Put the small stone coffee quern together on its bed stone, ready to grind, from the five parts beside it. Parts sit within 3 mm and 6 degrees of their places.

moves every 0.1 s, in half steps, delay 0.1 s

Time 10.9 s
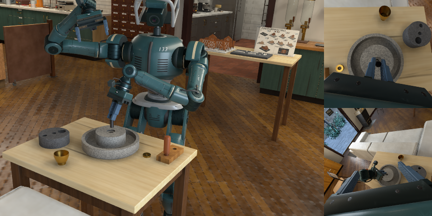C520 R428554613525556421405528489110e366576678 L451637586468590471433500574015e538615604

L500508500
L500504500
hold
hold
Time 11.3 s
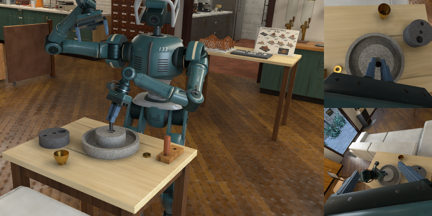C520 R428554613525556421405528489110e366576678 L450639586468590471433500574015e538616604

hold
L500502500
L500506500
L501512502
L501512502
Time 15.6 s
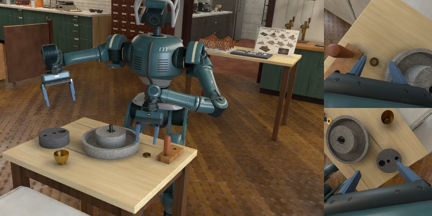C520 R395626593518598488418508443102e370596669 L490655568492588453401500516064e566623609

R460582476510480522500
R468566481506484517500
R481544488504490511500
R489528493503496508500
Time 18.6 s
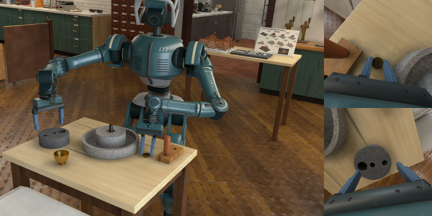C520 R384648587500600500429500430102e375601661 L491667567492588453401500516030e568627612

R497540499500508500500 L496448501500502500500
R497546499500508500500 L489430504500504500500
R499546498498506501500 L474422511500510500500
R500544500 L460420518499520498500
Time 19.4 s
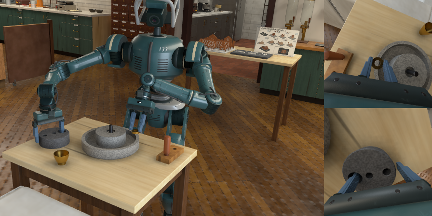C520 R384664587500600500425500434102e377607662 L476642574481588456408500539030e559618605

R500510500 L394478547500550500500
R500504500 L413488541500542500500
L434494529500532500500
L456500519501522502500
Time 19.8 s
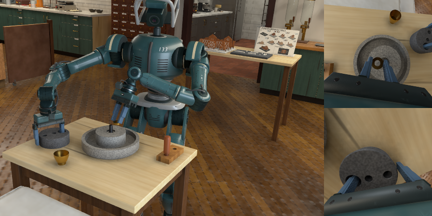C520 R384666587500600500425500434102e377608662 L454638584468588465428501569030e543614603

L473502514501514502500
L486504507500508500500
L491504503500504500500
L496504501
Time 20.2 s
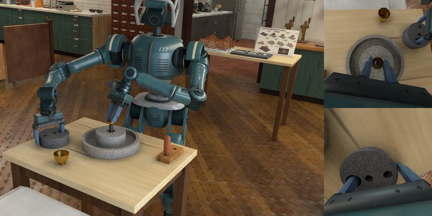C520 R384666587500600500425500434102e377608662 L450638585465588468433500574030e541614603

L500504500
L500502500
hold
hold
L501502502
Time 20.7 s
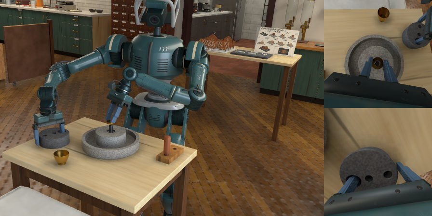C520 R384666587500600500425500434102e377608662 L450639586465588468433500574030e541614603

L501508502
L503512501
L503512501
L501510504
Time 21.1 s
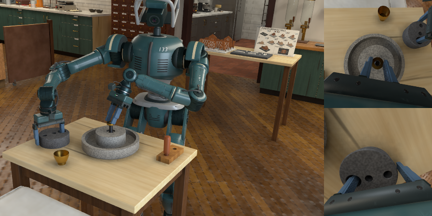C520 R384666587500600500425500434102e377608662 L450640586465588468433500574030e541615603

L499510503
L500512500
L500512500
L500512500
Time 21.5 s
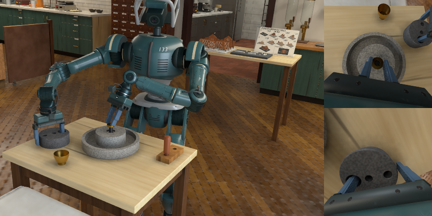C520 R384666587500600500425500434102e377608662 L450643586465588468433500574030e542617604

L500512500
L500512500
L500512500
L500512500
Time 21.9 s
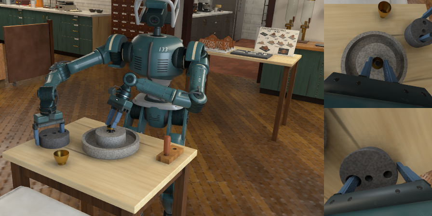C520 R384666587500600500425500434102e377608662 L450645586465588468433500574030e542617604

L500512500
L502512499
L502512499
L500512500
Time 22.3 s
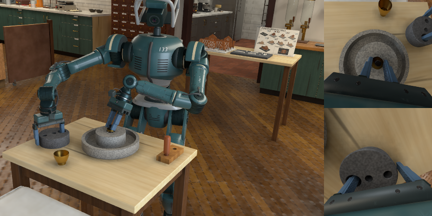C520 R384666587500600500425500434102e377608662 L450648586465588468433500574030e542619605

L500510500
hold
hold
R500500500500500500460 L500502500500500500518
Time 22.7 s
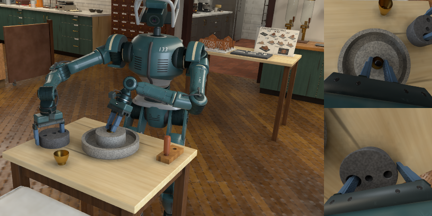C520 R384666587500600500425500434102e377608662 L450649586465588468433500574030e543619605

R500500500500500500460
R500500500500500500460
R500500500500500500460
R500498500500500500490 L499500503
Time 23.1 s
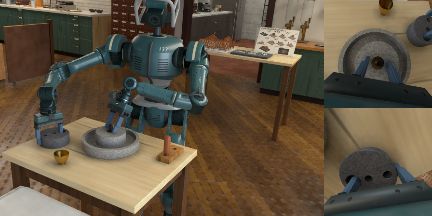C520 R384666587500600500425500434087e377608662 L450649586464588468433500574048e543619605

R501482502500500500490 L498484501
R503462501500502500490 L500464500
R513434500500506500500 L513446495500498500500
R527414497499514498500 L532440489500494500503
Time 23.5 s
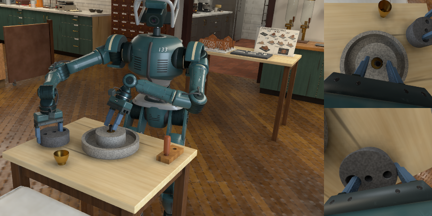C520 R384663587499600500424499435087e376607662 L450645586465588468433500574048e542618604

R544408500499524498500 L559450475500486500500
R562416502499534498500 L583462465500478500505
R582430504502542499500 L606472457500474500500
R590446505502548499500 L613478455500474500500
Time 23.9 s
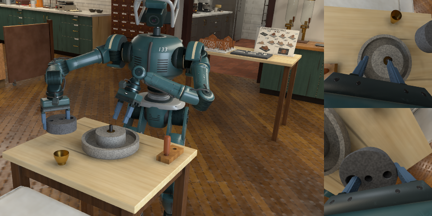C520 R394647587500600499413499451087e376602661 L463635580469588464425500566054e549614602

R598452502499554498500 L619480453500472500500
R601458505499558498500 L619482453500470500504
R606460506501558497500e527482463 L619484453500470500500
R606460506501558497500e527464461 L613486455499472498500
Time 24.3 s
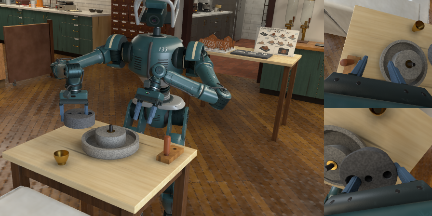C520 R414640588499600500401499489087e380602655 L488631570476588459413499549058e568612604

R603462505499558498500e527452461 L597490462499476498500
R599468506499556498500e533466461 L577496471500482500500
R589480505499550498500e538486464 L552502480500488500500
R580490504499542498500e538502470 L531504487500492500503e516504509
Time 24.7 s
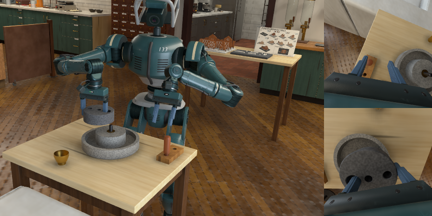C520 R435634589499600500405499530087e387595646 L507630562483588456406500535058e581610608

R556502504499532498500e527508480 L517506494
R535508503499520498500e514508491 L508508497
R515508501499510498500e506508498
R509504501499504498500e502502499
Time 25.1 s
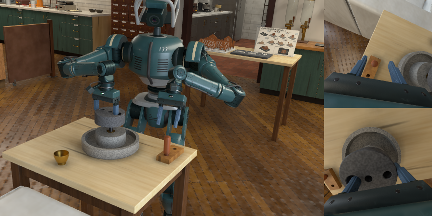C520 R445637590499600500413499548087e393596641 L510631561484588455405500533061e584610610

R503500501e500500500
R502498499e498498501
L501498502
R500492500499500496500
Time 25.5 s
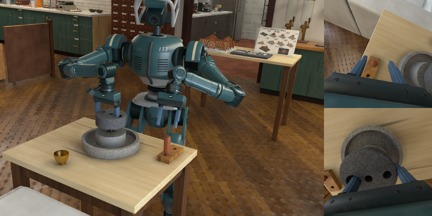C520 R446639589499600500413499549087e394597641 L510632561484588455406500533061e584610610

L501498502500498500500
R501490502
hold
hold
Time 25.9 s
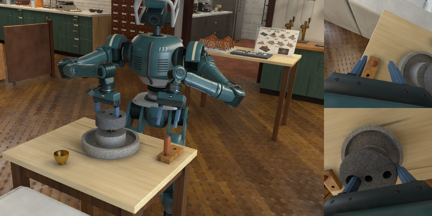C520 R446639589500600500413500549087e393597641 L510631561485588455405500532061e584610610

hold
hold
R503488501 L503498503
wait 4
R503496501
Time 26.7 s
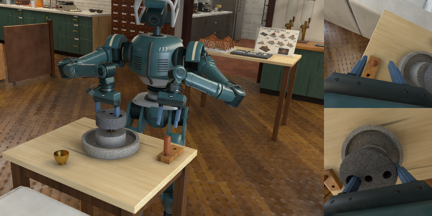C520 R446638590500600500413500549087e394597641 L510631561485588455405500532061e584610610

R502500499
R502502499
R499502498497502499500
R500502500
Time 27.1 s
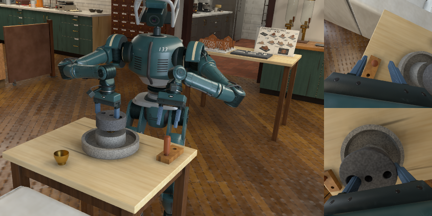C520 R446640589500600500413500549087e394598641 L510631561485588455405500532061e584610610

R500502500
R503502501
R503502501
R501502502
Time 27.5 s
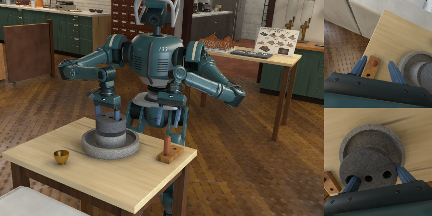C520 R446643589500600500413500550087e394599642 L510631561485588455405500532061e584610610

R501502502
R501504502
R502502499
R502502499
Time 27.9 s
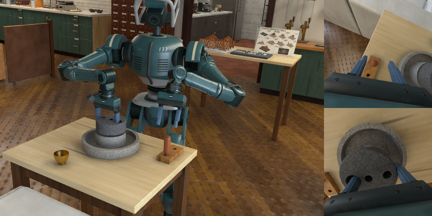C520 R446645589500600500413500550087e394600642 L510631561485588455405500532061e584610610

R502502499
R501498502
R501494502
hold
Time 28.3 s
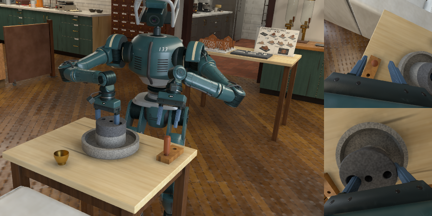C520 R446647589500600500413500550087e394601642 L510631561485588455405500532061e584610610

hold
R501490502
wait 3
R500500500500500500513
hold
hold
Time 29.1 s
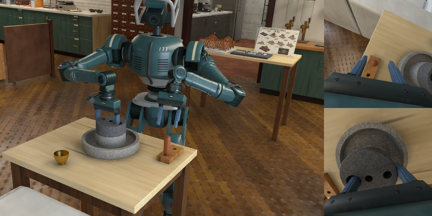C520 R446647589500600500413500550094e394601642 L510631561485588455405500532061e584610610

hold
R501500502
R501484502
R500462500
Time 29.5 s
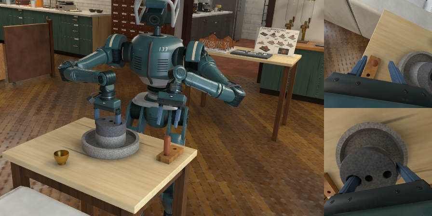C520 R446646589500600500413500550100e394601642 L510631561485588455405500532061e584610610

R499442498
R496432495498498501497e501460491
R479434476493494504497e496450495
R458442451486490509500
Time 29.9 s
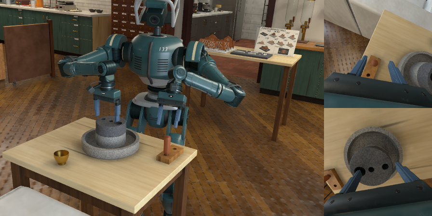C520 R446634589500600499413500549097e394596641 L510631561485588455405500532061e584610610

R438472424477486512500
R424504408469482515495
R414528398465480514500
R413538395462478513497
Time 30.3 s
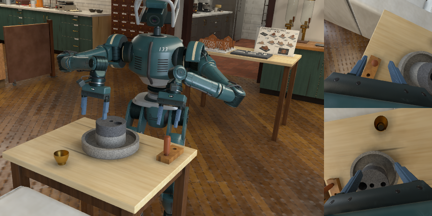C520 R430631570491597478407500538092e391590642 L510631561485588455405500532061e584610610

R415544396462478513500
R421544400464480512500
R430540414467482509500
R442538431473484507497
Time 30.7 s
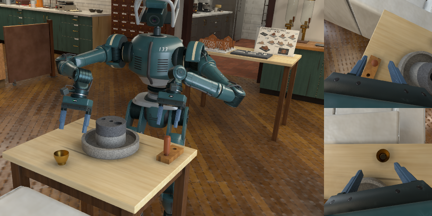C520 R415638552488589456403500526089e390593643 L510631561485588455405500532061e584610610

R463530454480490505500
R479524469486494503500
R490516484
R496512493
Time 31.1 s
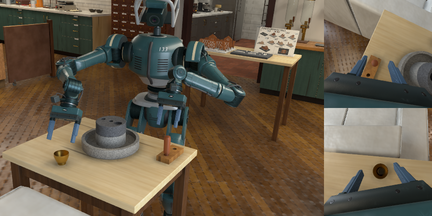C520 R408644543489583445402500519086e390598644 L510631561485588455405500532061e584610610

hold
hold
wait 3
R497502499
hold
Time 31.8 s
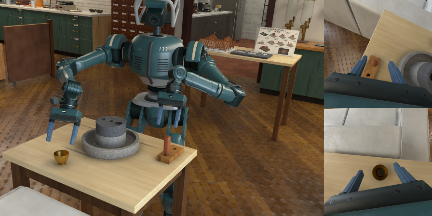C520 R408645543489583445402500519086e390599644 L510631561485588455405500532061e584610610

hold
R500500500
hold
R500502500500500500497
R500516500
R503534501500500500494
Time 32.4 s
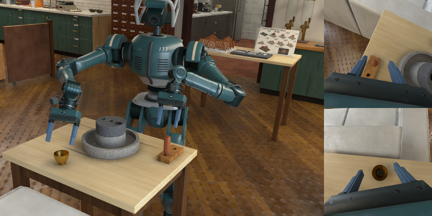C520 R408645542489583445402500519086e390599644 L510631561485588455405500532061e584610610

R503552501
R504558501500500500497
R502552499
R502540499
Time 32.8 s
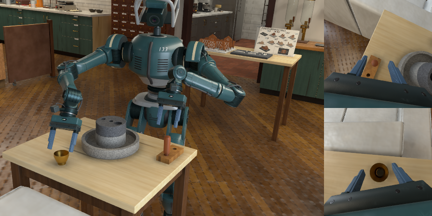C520 R408655543489583445402500519077e392603644 L510631561485588455405500532061e584610610

R500528500
R498516501
R500508500
hold
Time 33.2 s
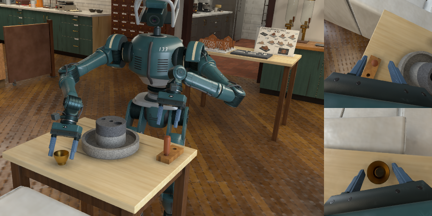C520 R408661542489583445402500519077e393606644 L510631561485588455405500532061e584610610

hold
hold
R500498500500498500460
R500498500500498500460
R500500500500500500460
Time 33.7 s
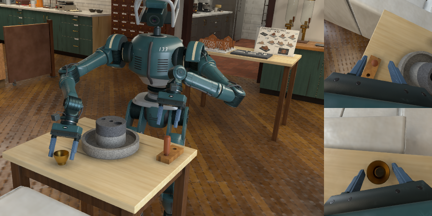C520 R408661542489583445402500519074e393606644 L510631561485588455405500532061e584610610

R500500500500500500460
R500500500500500500460
R500500500500500500490
R501492502500500500490 L500508500500500500496
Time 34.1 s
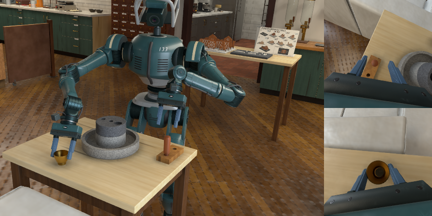C520 R408661542489583445402500518057e393606644 L510631561485588455405500532061e584610610

R506472504500500500490 L502524499
R517450513500498500500 L506542500500500500496
R537432527500492500500 L506554500
R557426544500488500500 L506556498
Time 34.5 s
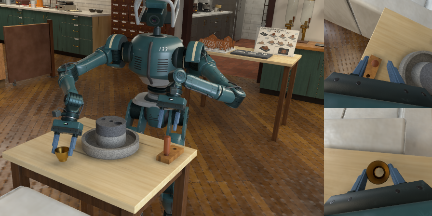C520 R411654544490583445402500517057e390603646 L511637561485588455405500532052e586613612

R571422554500486500500 L502554499
R582420560500484500500 L502548499500502500496
R587420563500482500500e484464508 L500542500
R591420566502482499500 L500532500500500500500
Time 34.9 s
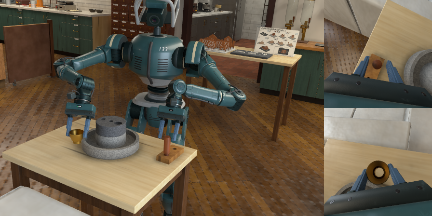C520 R424640554495582443400499508057e386598648 L511647561485588455405500532048e587616614

R591418568502482499500 L498522501
R591422566502482499500 L500512500
R591428568502480499500
R585454564502482499500
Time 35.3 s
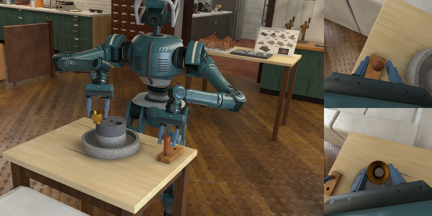C520 R442624568502582443400499496057e385591647 L511652561485588455405500532048e587618616

R574494555500484500500
R554528541499490498500
R533544522499494498500
R513540508
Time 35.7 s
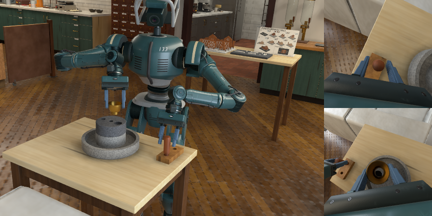C520 R457621579508582444401500485057e388590645 L511652561485588455405500532048e587618616

R503528503502498499500
R501516502
R500512500
R500508500
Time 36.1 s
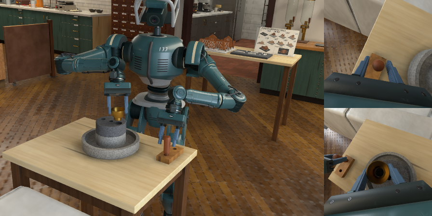C520 R459627580510583444401500483057e388594645 L511652561485588455405500532048e587618616

hold
hold
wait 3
L497500499
hold
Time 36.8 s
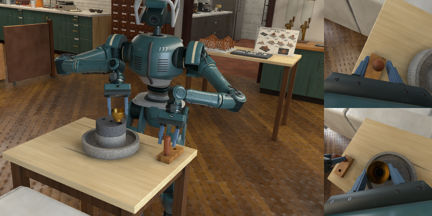C520 R459628580510583444401500484057e388594645 L511652561485588455405500532048e587618616

hold
hold
R500502500
R500506500
R498512501
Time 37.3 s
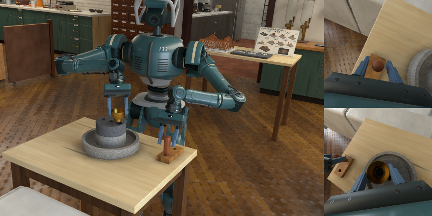C520 R459629580510583444401500483057e388594645 L511652561485588455405500532048e587618615

R499512503
R501512502e500498500
R500510500
R500510500
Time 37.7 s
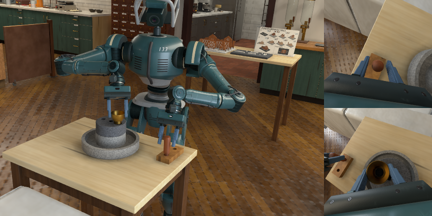C520 R459631580509583444401500484057e388595645 L511652561485588455405500532048e587618615

R500512500
R500512500
R500512500
R500510500
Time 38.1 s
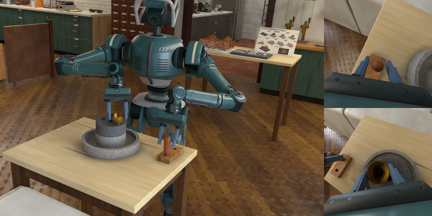C520 R459634580510583445401500484057e388596646 L511652561485588455405500532048e587618615

hold
hold
R500502500500500500517 L500500500500500500460
L500500500500500500460
L500500500500500500460
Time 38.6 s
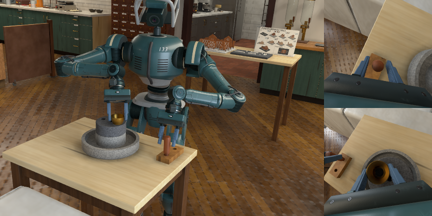C520 R459635580509583444401500484060e388596646 L511652561485588455405500532043e587618615

L500500500500500500465
hold
hold
R500496500 L500496500
R500480500 L500478500
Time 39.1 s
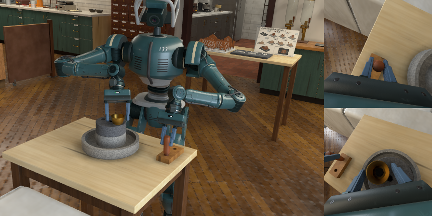C520 R459635580509583444401500484074e388596646 L511652561485588455405500532026e587618615

R496462501500502500503 L500454500
R482448508500506500500 L496434501
R459448516503510501507 L489422504500502500500
R431456526503518501500 L476416510500506500500
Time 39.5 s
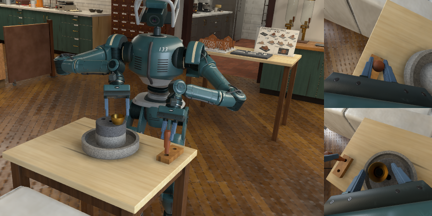C520 R457628581509583444401500485074e387593646 L511644561485588455405500532026e587615614

R411466535504524501513 L462414517500510500500
R394472543504528501500 L439418525499514498500
R387478547506530500506 L418426532499518498500
R383480549506532500500e445480580 L400440541502524499500
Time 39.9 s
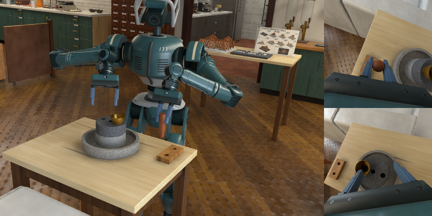C520 R437619589498584446400500503091e374589660 L501625565481588456408500540026e575608605

R382480549506532500506 L387448547500528500500e412462465
R383480549506532500500 L380454550500528500500e415450468
R382480549506532500506 L376456551500528500500e412440473
R387480547506530498500 L376454551501528502500
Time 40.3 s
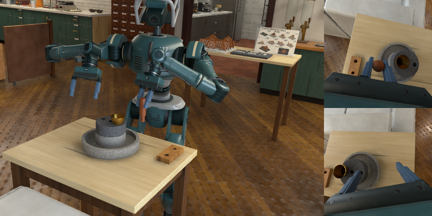C520 R413615599487586451403500526103e365586677 L477614575474588461418500557026e556598598

R395484545506528498504 L378458552501530502500
R407490538504526501500 L382472551500528500500
R423496533504522501500 L389490547498526501500
R450506521502514499500 L413520536498520501500
